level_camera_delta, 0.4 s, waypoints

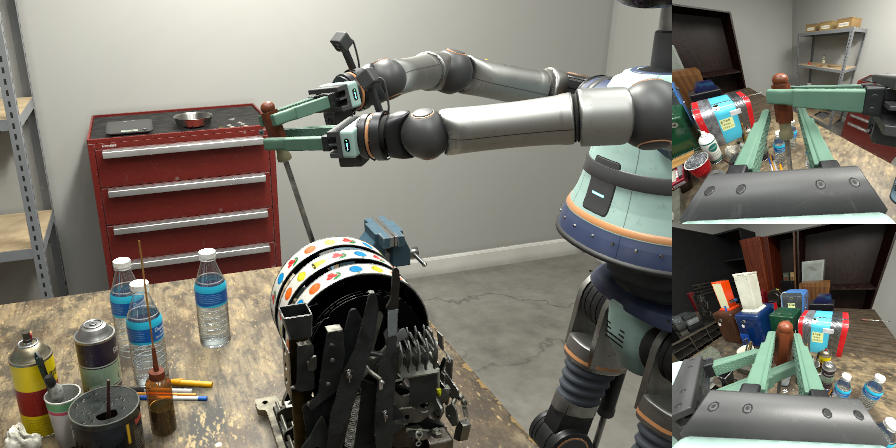R -99 216 1022, -78 14 -61, -59 18 79, 25. L -90 246 1018, -91 11 40, 40 -7 91, 40. Camera 1540, -1 35 94, 100 2 0

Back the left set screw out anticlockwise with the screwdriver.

R527498495503500511475 L521489496481535532500
